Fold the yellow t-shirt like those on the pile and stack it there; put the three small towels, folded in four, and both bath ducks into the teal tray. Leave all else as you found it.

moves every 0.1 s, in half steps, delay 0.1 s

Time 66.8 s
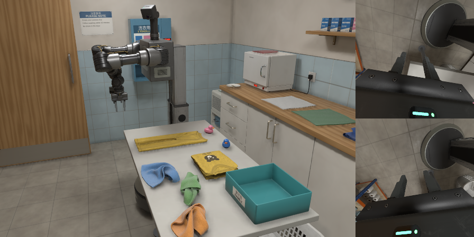C520 R375661778500600500596500529045e340567819 L391661726500600500595500530045e385566673

B571500499
B572500499
B573500500
B574500500
B572500500
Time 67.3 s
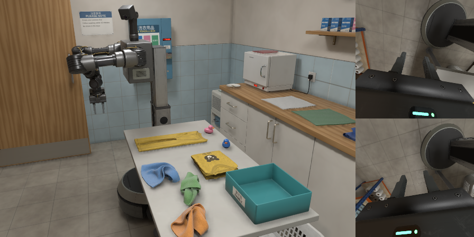C520 R339661768500600500596500529045e305567808 L355661715500600500596500530045e349566662

B569500499
B565500499
B560500499
B553500500
B548500500
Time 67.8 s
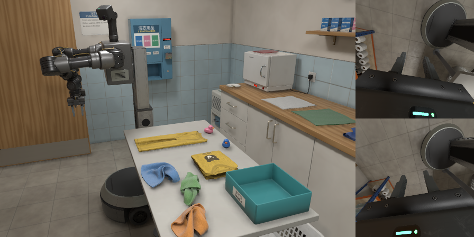C520 R309661758500600500596500529045e271567798 L324661706500600501596500529045e316566652

B540500500
B532500500
B522500500
B514500500
hold
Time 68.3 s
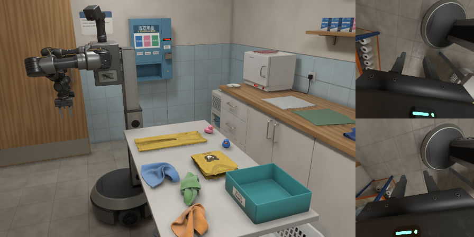C520 R289661753500600500596500529045e253567793 L305661700500600501596500529045e297566646

B502500505
B503500512
R500500500 B507500520
B509500527
B512501533
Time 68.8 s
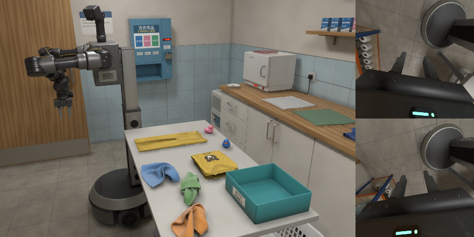C520 R288661749500600500595500532045e249567789 L305661697500600500594500533045e297566643

R500500497 B514501539
B517501544
L501500499 B519501550
B521501555
B523501562
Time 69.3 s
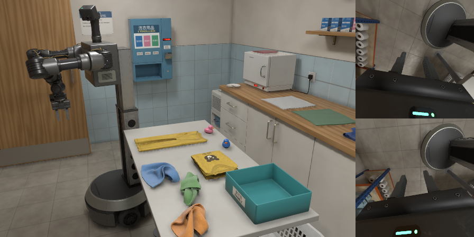C520 R281661731500600500588500547045e238567766 L307661683500600500588500547045e307566629

L501500499 B525502567
B527502572
B528502573
R501500499 B529502577
B530502580
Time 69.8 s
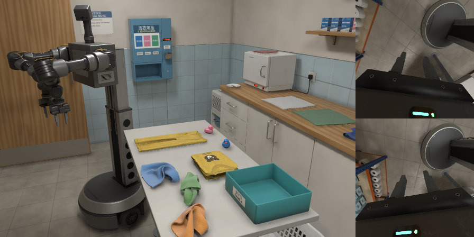C520 R277661701500600500573500568045e226567725 L315661660500600500573500568045e327566609

B531503584
B532503586
B532503587
B532503585
B533503588
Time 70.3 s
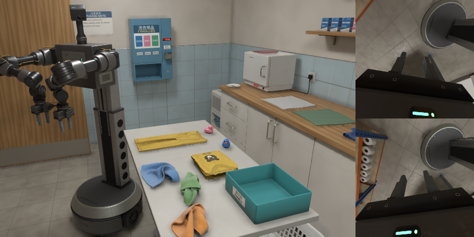C520 R283661664500600500549500587045e227567673 L331661637500600500549500587045e358566593

B533503586
B532503585
B531503585
B530503581
B529503577
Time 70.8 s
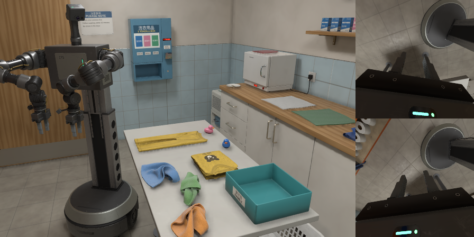C520 R300661631500600500519500598045e245567621 L354661620500600500519500598045e394566587

B528503574
B526503570
B525502565
B523502561
B522502557
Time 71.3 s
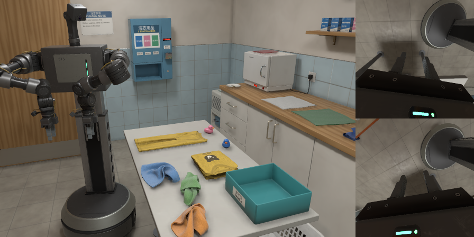C520 R322661608500600500493500600045e272567583 L376661612499600500493500600045e425566590

B520502553
B517502545
B514502539
B512502533
B510501526
